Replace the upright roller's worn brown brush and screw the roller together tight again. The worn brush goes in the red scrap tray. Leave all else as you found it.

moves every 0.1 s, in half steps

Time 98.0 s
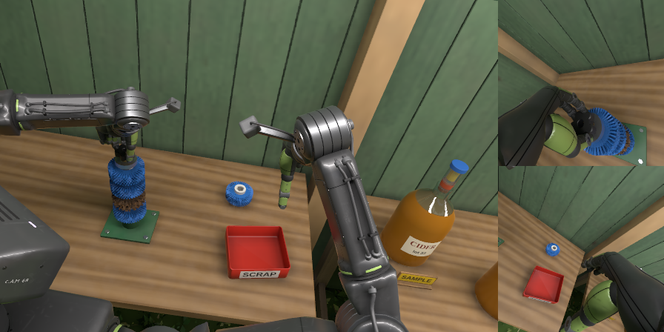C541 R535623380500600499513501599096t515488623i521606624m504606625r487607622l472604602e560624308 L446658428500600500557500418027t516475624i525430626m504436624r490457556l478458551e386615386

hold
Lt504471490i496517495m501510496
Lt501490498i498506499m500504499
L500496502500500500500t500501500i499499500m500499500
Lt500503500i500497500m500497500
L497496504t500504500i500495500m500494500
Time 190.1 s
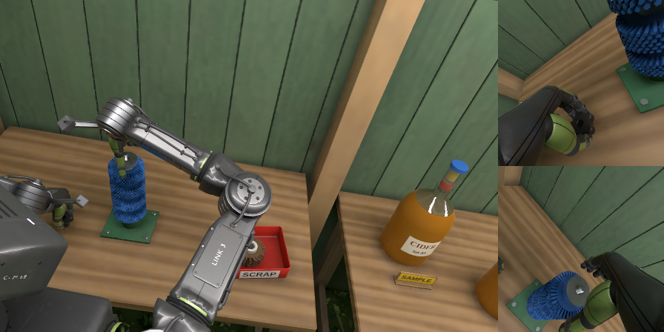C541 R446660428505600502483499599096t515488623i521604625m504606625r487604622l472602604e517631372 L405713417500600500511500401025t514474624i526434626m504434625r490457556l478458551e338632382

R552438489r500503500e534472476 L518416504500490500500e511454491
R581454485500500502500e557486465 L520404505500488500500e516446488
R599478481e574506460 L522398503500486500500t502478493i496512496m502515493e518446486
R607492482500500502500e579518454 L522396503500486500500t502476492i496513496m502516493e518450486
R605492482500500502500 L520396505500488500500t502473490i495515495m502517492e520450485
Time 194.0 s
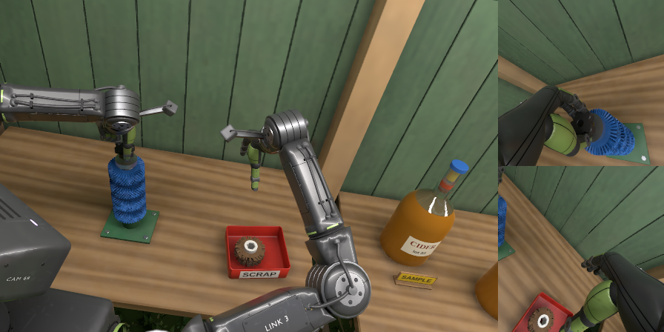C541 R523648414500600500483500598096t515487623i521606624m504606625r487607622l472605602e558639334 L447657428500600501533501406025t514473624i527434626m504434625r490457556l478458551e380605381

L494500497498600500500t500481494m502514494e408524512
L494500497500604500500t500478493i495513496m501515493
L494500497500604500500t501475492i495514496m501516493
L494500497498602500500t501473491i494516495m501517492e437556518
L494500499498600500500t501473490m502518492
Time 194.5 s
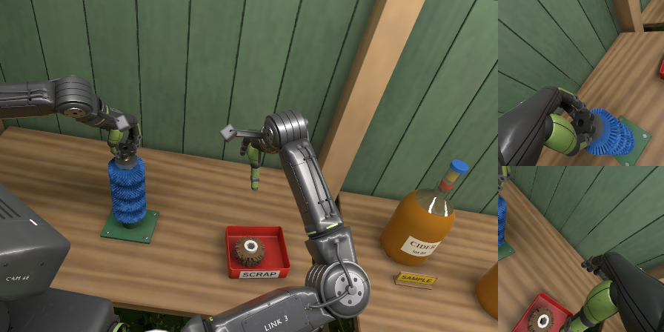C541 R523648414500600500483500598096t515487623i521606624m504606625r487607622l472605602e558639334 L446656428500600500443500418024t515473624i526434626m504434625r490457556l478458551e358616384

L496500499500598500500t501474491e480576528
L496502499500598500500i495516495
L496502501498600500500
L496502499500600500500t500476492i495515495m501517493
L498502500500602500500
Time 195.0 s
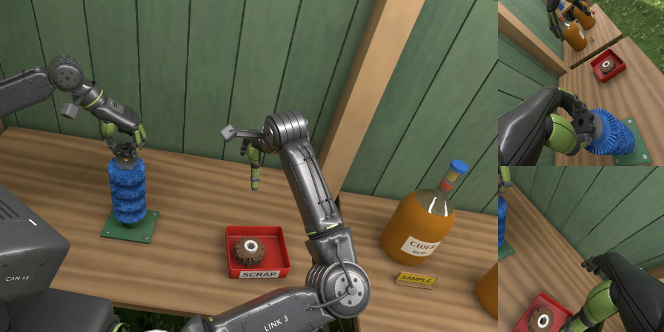C541 R523648414500600500483500598096t515487623i521606624m504606625r487607622l472605602e558639334 L446656428501600500400501495024t515473624i527434626m505434625r490457556l478458551e361633392

L500502498500600502500t500477492m501516493e599510516
L502502498500586500500i495514496
L503500496500564500500
L503494496500534502500t500476492m501516493
L501490496t500475492i495514496m501517493
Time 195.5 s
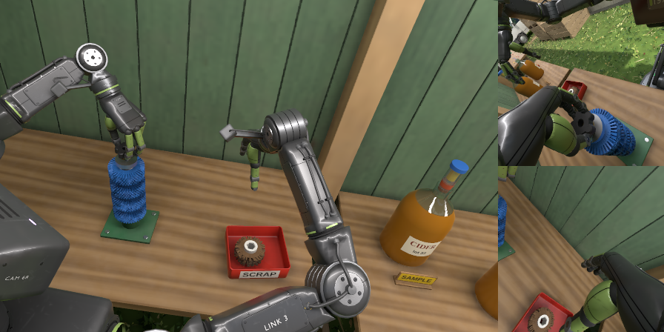C541 R523648415500600500482500598096t515487623i521606624m504606625r487607622l472605602e558639334 L447656428501600499418501557024t515473624i527434626m505435625r490457556l478458551e382633393

L501490496502500500500
hold
Lt499476493m501516493
Lt499478493i495513496m501515493
Lt499485496i497508498m501510496
Lt500496499i499502499m501502499
L503492496t500501500i500498500m500498500
Lt500503500i500496500m500496500
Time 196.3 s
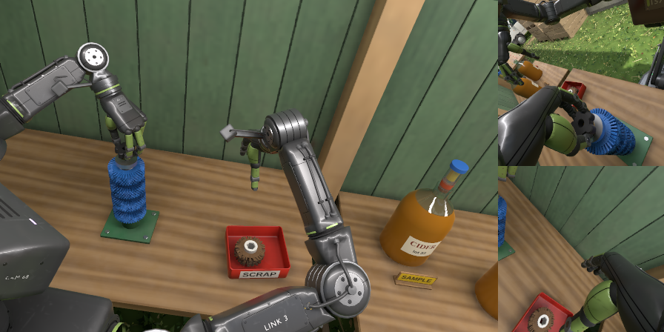C541 R523648414500600500483500598096t515487623i521606624m504606625r487607622l472605602e558639334 L447656428500600500418500558026t515475625i528434626m504434625r490457556l478458551e382633393

L505492495t500506500i500491500m500493500r500501501l500500501
L509494491t500518499i499480499m501479500r500502504l500502504
L512494489t500520499i498474498m502473499l500501503
L507498491t500516499i496485499m502484499r500501507l500501504
L505500491t500505500i497497500m501497500
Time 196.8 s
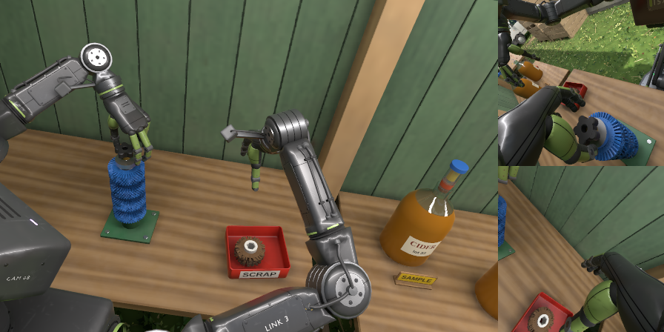C541 R523648414500600500483500598096t515487623i521606624m504606625r487607622l472605602e558639334 L449656427500600500418500558072t515495624i526409625m506409625r490459560l478459554e383633393

L505502493t500499501i498504501m501504501l501502504
L505500493r500500502
L507500491t500498500r500500502l501501503
L509500493500498500500
L516498504500492500500
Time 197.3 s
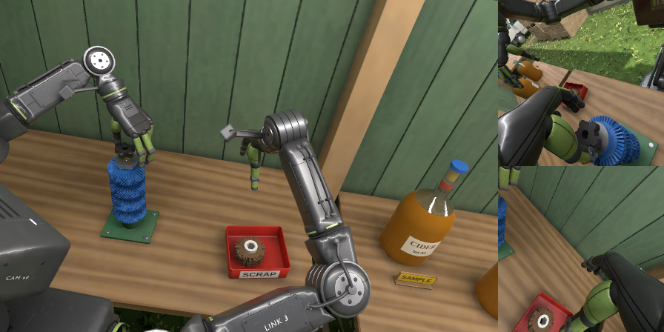C541 R523648414500600500483500598096t515487623i521606624m504606625r487607622l472605602e558639334 L451656426500600500418500557070t516497624i524413626m506413626r490459565l479461559e384633393

L523498511500486500500t499496500
L531498512500480500500t498495500e525488495
L535498507500476500500t498493501
L537496493500476498500t498491501
L531496482500476498500t500490501
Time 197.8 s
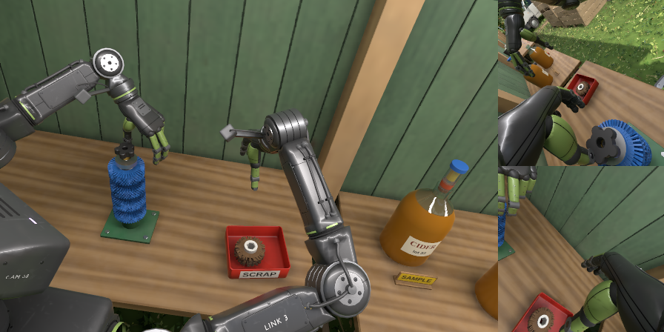C541 R523648415500600500483500598096t515487623i521606624m504606625r487607622l472605602e558639334 L459656428500600500409500541071t511498624i524413626m506413626r490459566l479461559e387632392

L516498474500474500500t503490501
L502498470500474500500t506492500
R496496497 L488498472500474500500t507496500
L477498479500474498500t507500500
L467500487500474498500t506504500
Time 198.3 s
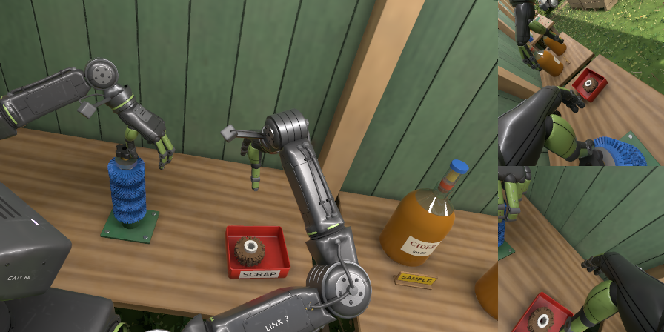C541 R523648414500600500483500598096t515487623i521606624m504606625r487607622l472605602e558639334 L460656422500600500402500520057t514484624i524413626m506413626r490459566l479461559e376632393

L460500501500474500500t505508500e448492495
L460500515500474500500t502509500e457488492
L464500527500474500500t499510500e471494494
L473502539500474500500t495510500
L484500542500476500500t494507500
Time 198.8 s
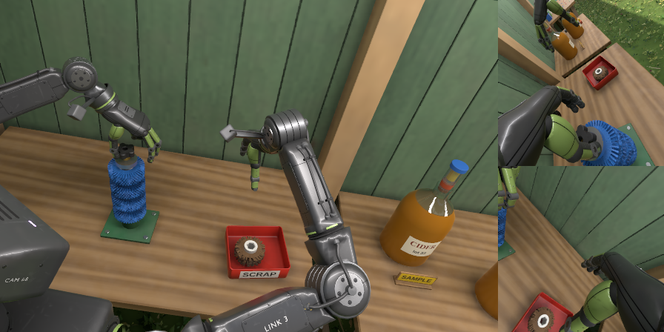C541 R523648414500600500483500598096t515487623i521606624m504606625r487607622l472605602e557639334 L452657427500600500400500496066t522494624i524413626m506413626r490459566l479461559e366630392

L498498542500476500500t493504500
L511498538500476500500t493501500
L522498529502476500500t493499500
L528498518502476498500t494496500
L530498504500476498500t496494500
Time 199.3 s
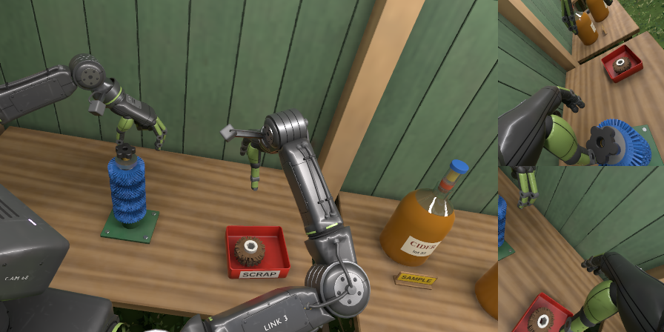C541 R523648415500600500482500598096t515487623i521606624m504606625r487607622l472605602e558639334 L456657436500600500404500473074t512501624i524413626m506413626r490459566l479461559e371629392

L527498494500476500500t500492500
L523498479500476500500t504491501
L515496468500476500500t508492501e491474491
L499498464500474500500t513496501e479474489
L483500463500474500500t514503501e469476488
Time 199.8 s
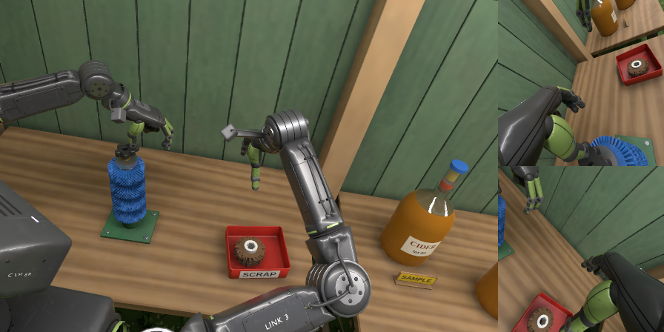C541 R523648415500600500483500598096t515487623i521606624m504606625r487607622l472605602e558639334 L461656433500600500412500453056t508483623i524413626m506413626r490459566l479461559e371623390

L467502473500474500500t512509501e463480487
L462502485500476498500t507512501
L473502494t502511500
Lt498510500
Lt495507499
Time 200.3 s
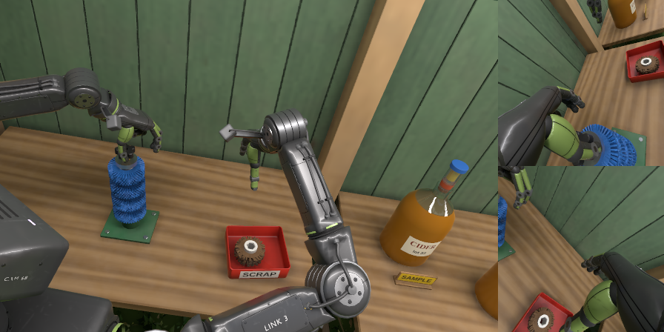C541 R523648414500600500482500598096t515487623i521606624m504606625r487607622l472605602e558639334 L455657429501600500420501440066t523494625i524413626m506413626r490459566l479461559e364620388

Lt494505499
L492498499500496500500t493503499
L475498505500488500500t493501500
L462498513500480500500t493500500
L463498523500476500500
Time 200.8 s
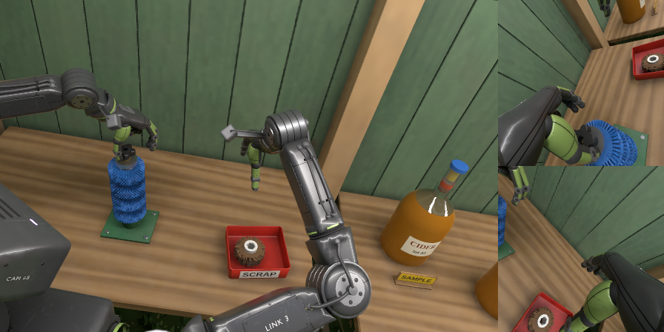C541 R523648414500600500483500598096t515487623i521606624m504606625r487607622l472605602e558639334 L452657431500600500426500433070t517497624i524413626m506413626r490459566l479461559e361619387

L471498532500476500500t494499500
L485498538500476500500t495498500
L497498538500476500500t496496500
L510498532500476500500t498494500
L517498523500476500500t499494500e542486500
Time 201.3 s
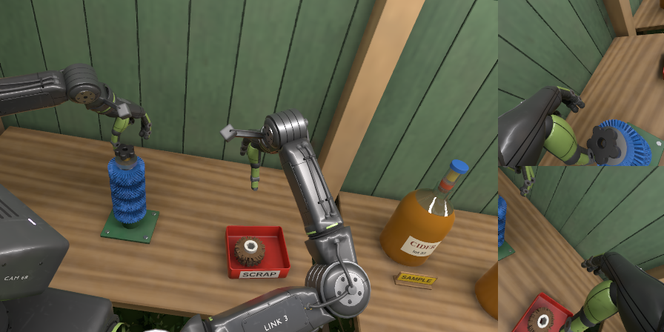C541 R523648414500600500483500598096t515487623i521606624m504606625r487607622l472605602e558639334 L449657440500600500443500418071t511498624i524413626m506413626r490459566l479461559e365618387

L525496511502476500500t502493500
L529496498502476500500t505494501
L526498483500476500500t507495501
L518498470500476500500t509499501
L505500460500476500500t510504501
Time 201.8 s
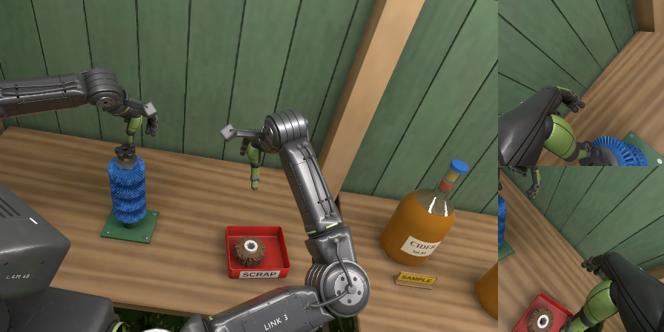C541 R523648415500600500483500598096t515487623i521606624m504606625r487607622l472605602e558639334 L454657441500600500463500407056t511484624i524413626m506413626r490459566l479461559e374614386

L492502458500476500500t509509501
L475502462500476500500t504512500
L464500471500474500500t500512500
L456500484500474500500t496511499e482482487
L452500497500476500500t494508499e483486490
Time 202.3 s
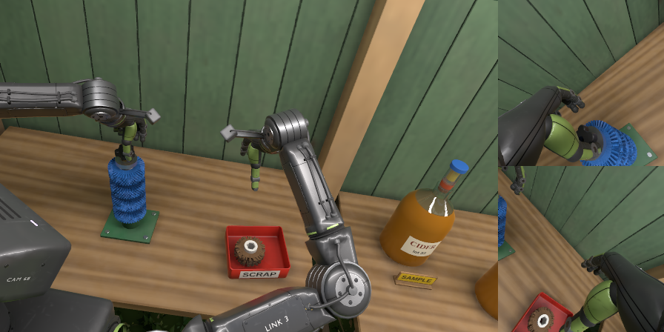C541 R523648414500600500483500598096t515487623i521606624m504606625r487607622l472605602e558639334 L449657433500600500485500401067t522495625i524413626m506413626r490459566l479461559e371609383

L456500510498476500500t493505499e489492494
L463500519498476500500t493501500
L472498526500476500500t493497500
L484498532502478500500t494494500
L498498532500478500500t497492500
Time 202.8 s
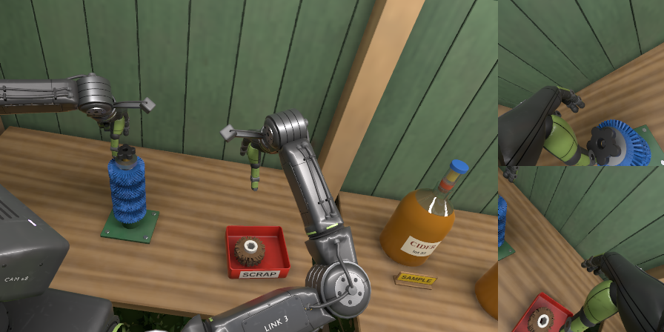C541 R523648414500600500483500598096t515487623i521606624m504606625r487607622l472605602e558639334 L441657439501600500508500400074t511501624i524413626m506413626r490459566l479461559e371608382

L511498526500476500500t501492500
L522500515500474500500t504493501
L530500502500476500500t507494501
L532500486500476500500t509498501
L528500474502476500500t510503501
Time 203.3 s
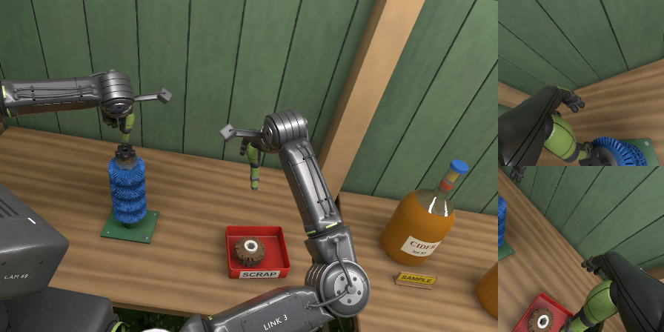C541 R523648415500600500482500598096t515487623i521606624m504606625r487607622l472605602e558639334 L445657443501600500530499405057t510485624i524413626m506413626r490459566l479461559e383609383

L517500462500476500500t509508501
L504500454500476500500t505511500e522486487
L490500454500476500500t500512500
L477500459500476502500t496511500
L470500472500480500500t494508500
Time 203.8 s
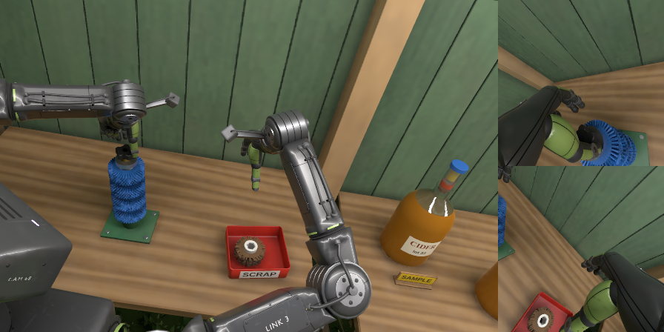C541 R523648414500600500483500598096t515487623i521606624m504606625r487607622l472605602e558639334 L445658434500600500551500414067t522495625i524413626m506413626r490459566l479461559e387606380

L478500481498486500500t493504499
L502498482498492500500t492501499
L523498479t493499499
L521498483t497497500
L512500487t501496501
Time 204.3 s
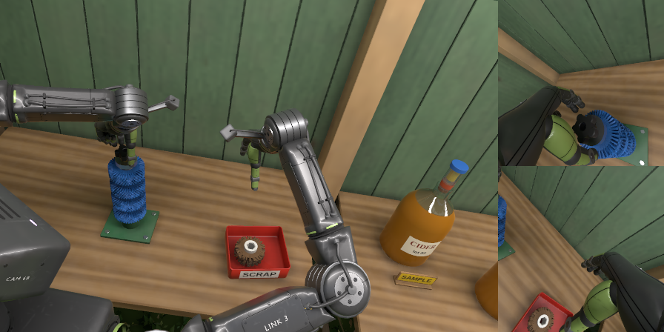C541 R523648414500600500483500598096t515487623i521606624m504606625r487607622l472605602e557639334 L446658429500600500557500418070t513498624i524413626m506413626r490459566l479461559e388605379

hold
hold
hold
Lt500499500
Lt500493500i500507500m500508500
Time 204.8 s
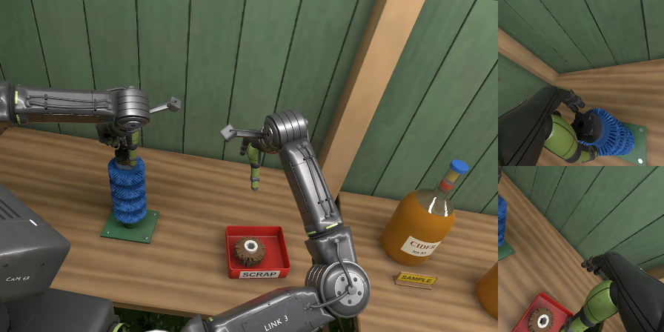C541 R523648414500600500483500598096t515487623i521606624m504606625r487607622l472605602e557639334 L447658428500600500557500418066t515494625i524413626m506413626r490459566l479461559e388605379

L498498498500498500500t500490500i500511500m500512500
L496498497500496500500t500490500i500511500m500512500
L496498497500494500500t500490500i500512500m500513500
Lt500490500i500513500m500513500
L498498498t500490500m500500499
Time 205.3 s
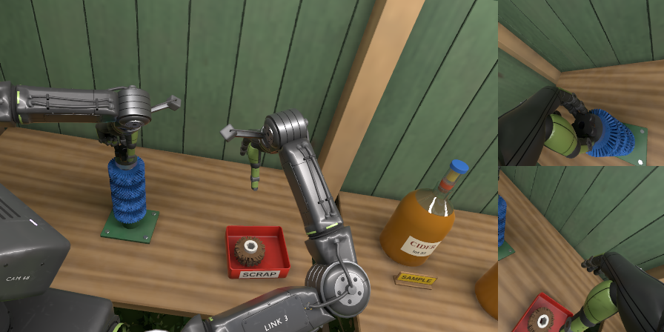C541 R523648415500600500483500598096t515487623i521606624m504606625r487607622l472605602e557639334 L446658429500600500560500420036t515480625i525429626m506429627r490459566l479461559e389605379

L501498496500500500500i499499499
Lt501488497i498508498m500510497
Lt503474492i497517495m499520494r500500497l500500498
Lt504470489i497522494m499524492l501500497
Lt504465486i497522493m499523491r500500497
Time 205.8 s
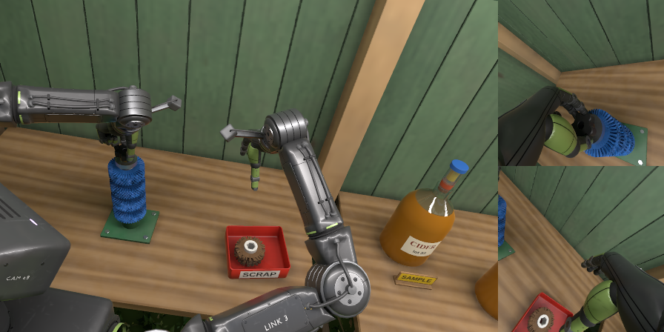C541 R523648415500600500483500598096t515487623i521606624m504606625r487607622l472605602e558639334 L446658429500600500560500420031t515477624i524431626m505430626r490459563l479461557e390605379

Lt505461483i497523492m500524490r500500497l501499497
Lt505458481i497523492m500525489
Lt505459481r500500497l500500498
L498496498500504500500i495518493m500526488r500499497l500500498
L498496498500520498500l500500498
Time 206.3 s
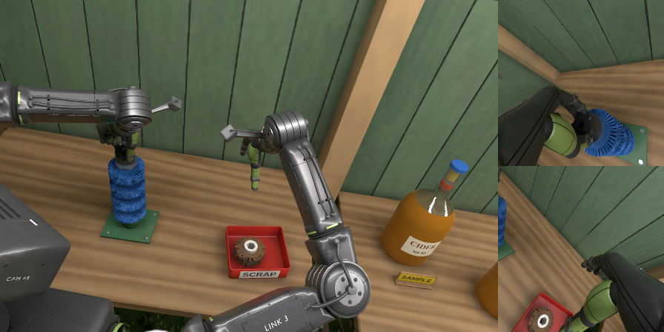C541 R523648414500600500483500598096t515487623i521606624m504606625r487607622l472605602e558639334 L447658428499600500558500418028t515475624i525435625m507429626r490459559l479460553e389605379

L498496498500536498500m499527488r500499497l500499498e466492501
L496498497500552498500
L496498497500562500500
L496498497500564500500r500499499l500499499
L496498497500564498500e439512506
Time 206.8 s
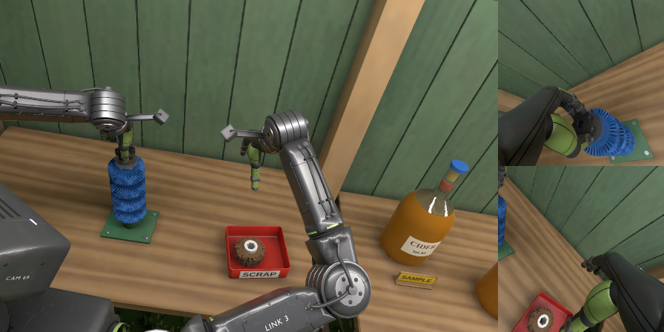C541 R523648414500600500483500598096t515487623i521606624m504606625r487607622l472605602e558639334 L447658428500600500510500400028t518474624i524435625m503430626r490458557l478459551e376605381

L496498497500566498500
L496498497500566500500t501461482i497519493
L496498497500566500500
L496498497498564500500
L496498497498564500500t498461482e462536511
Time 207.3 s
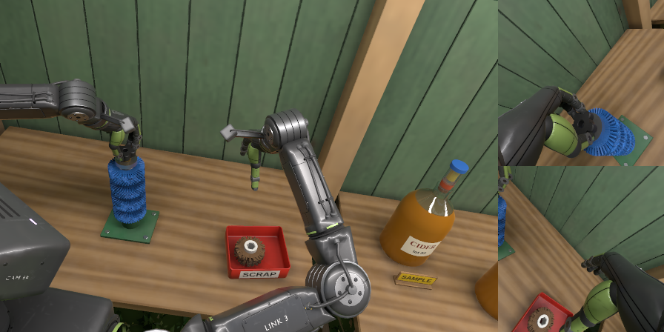C541 R523648415500600500483500598096t515487623i521606624m504606625r487607622l472605602e558639334 L447658428500600500452500412027t520474624i524434625m503430626r490457556l478459551e361612383

L498498498500566498500
L496498497500566498500
L496498497500564500500
L498500498500556500500t494461482
L499500496498542500500t492458480i496525491m502529487
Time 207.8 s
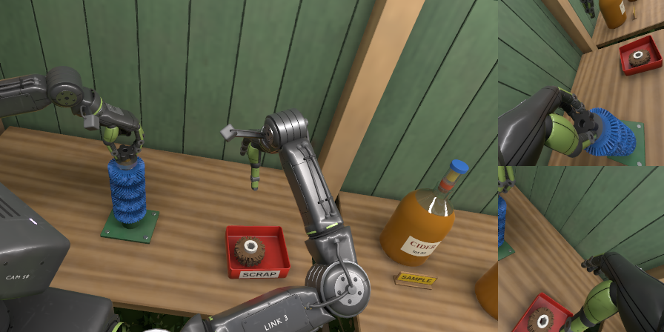C541 R523648415500600500483500598096t515487623i521606624m504606625r487607622l472605602e558639334 L447658429501600500414501449026t524474624i524434625m503432626r490457556l478459551e356623387

L497498494498524500500
Lt489457479
L497500494
Lt487457479i498526491
L497500494500500502500t492469489i499517495m503521492
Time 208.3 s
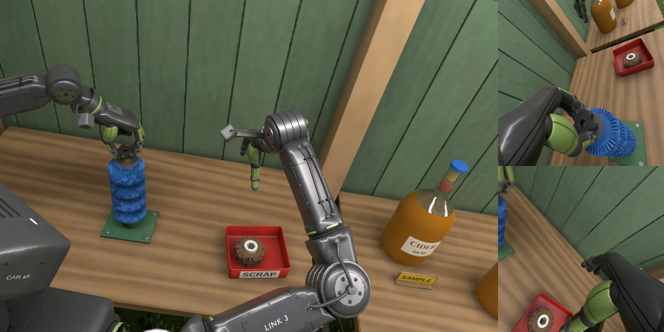C541 R523648414500600500483500598096t515487623i521606624m504606625r487607622l472605602e558639334 L447658429501600500412501453026t524474624i526435626m504432626r490457556l478459551e356625388

L497500494500490502500t497493499i498504499m501505499e503486496
L499500492498482502500t500501500i497498500m499499500
L497500494498478502500t501503499i498496499m499497499
L497500495498478500500t502506499i499493499m499495499r500500501l500500501
L498500500500486500500t498518499i499480499m501483498r500501502l500500503
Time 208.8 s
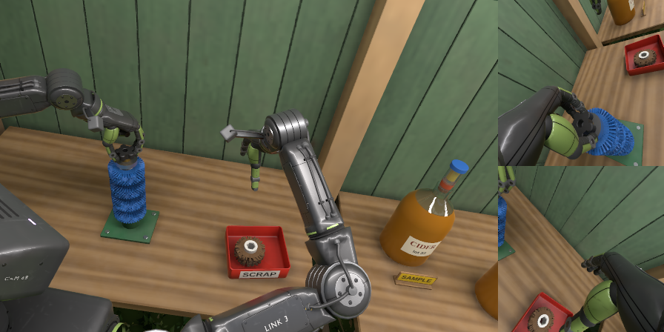C541 R523648414500600500483500598096t515487623i521606624m504606625r487607622l472605602e558639334 L447658428501600500421500439039t523480624i524429625m502425626r490458557l478459552e356621386

L498498502t494530499i498465498m501470497r500502506l500501503
Lt494529500i499464497m504467498r500501504l501502505
L496492497t496519499i500483499m503481500l500501503
L497474495i501496500m502494501r500500502l500500503
L493456495t499502500i501503501m501501501l500500502
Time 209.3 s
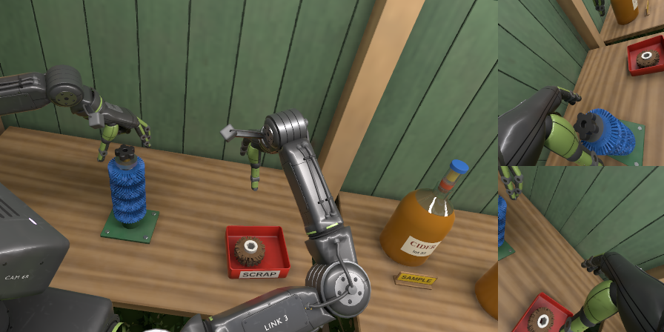C541 R523648414500600500483500598096t515487623i521606624m504606625r487607622l472605602e558639334 L446655428500600500421500438096t516513623i523394624m506392625r490459562l478460557e356620386

L480440487r500500502e496474485
L463434479t499499500r500500502l501500501e479472477
L442442468r500500502l501500501e455482474
L425458457r500500502e438492469
L418470452l500501501e430498464
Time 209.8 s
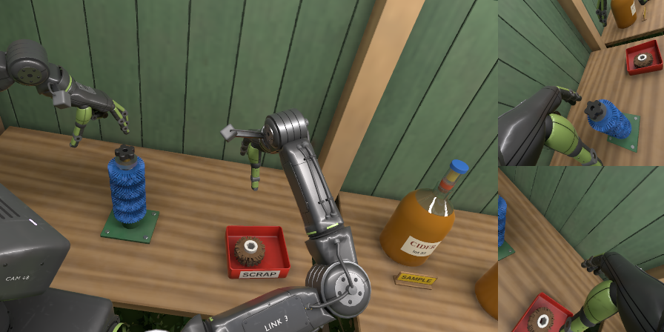C541 R523648414500600500483500598096t515487623i521606624m504606625r487607622l472605602e558639334 L433641421500600501421501438096t515512623i524394624m506393626r490459565l479460559e347615380

L420474453r500501501e432504463
L425474457e440506466
L434478463e450508469
L451484471e465506475
L468488482e478504483
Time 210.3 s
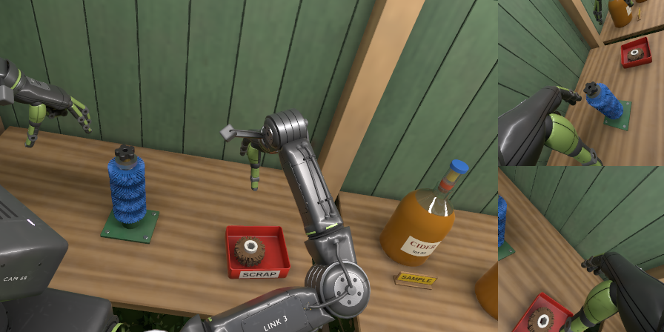C541 R523648414500600500483500598096t515487623i521606624m504606625r487607622l472605602e558639334 L416636412500600501421501438096t515512623i524394624m506393626r490460566l478461560e331616370

L483494490
hold
hold
hold
hold
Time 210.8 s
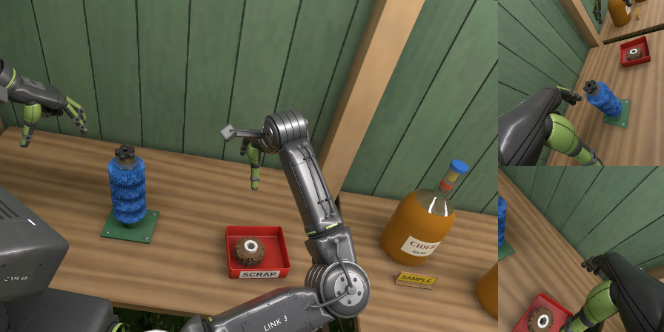C541 R523648414500600500483500598096t515487623i521606624m504606625r487607622l472605602e558639334 L415636411500600500421500438096t515512623i524394624m506393626r490460566l478461560e330617369

hold
hold
hold
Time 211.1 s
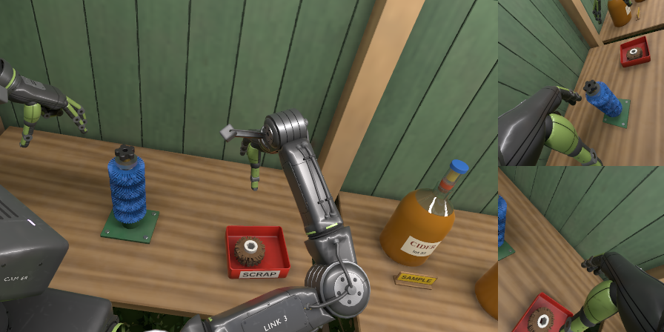C541 R523648414500600500483500598096t515487623i521606624m504606625r487607622l472605602e558639334 L415636411500600500421500438096t515512623i524394624m506393626r490460566l478461560e330617369

hold
hold
hold
hold
hold
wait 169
done
